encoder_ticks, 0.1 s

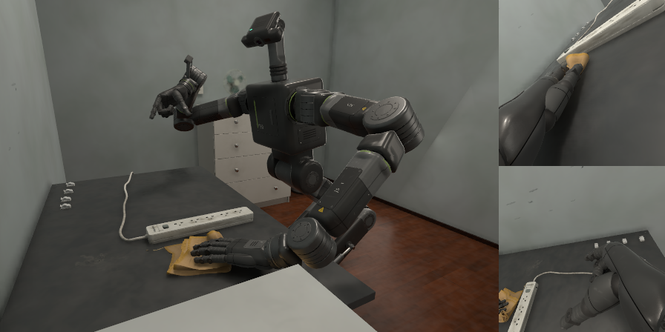R joints 77 40 -41 135 -123 90 -69, 449 -54 1024, 16 74 -65, 96 -27 -7, 72, tips 15 -12 123, 15 106 124, 6 43 74, -10 40 66, -21 39 60. L joints 95 81 -127 80 0 48 62, 443 434 704, 22 -31 -92, -54 75 -38, 29, tips 56 -104 75, 26 -143 97, 4 -153 102, -18 -144 98, -40 -123 85. Torso joints 182. Camera 676 952 1118, -45 -85 -26, -89 46 0
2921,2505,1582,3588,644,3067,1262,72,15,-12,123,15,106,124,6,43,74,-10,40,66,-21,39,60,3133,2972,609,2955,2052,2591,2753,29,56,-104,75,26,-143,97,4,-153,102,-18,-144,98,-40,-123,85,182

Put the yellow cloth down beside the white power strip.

2922,2504,1582,3587,644,3068,1262,72,15,-12,123,15,106,124,6,43,75,-10,40,66,-21,39,60,3141,3043,604,3036,1986,2567,2765,14,55,-104,74,27,-141,99,7,-144,111,-17,-142,100,-40,-123,85,182
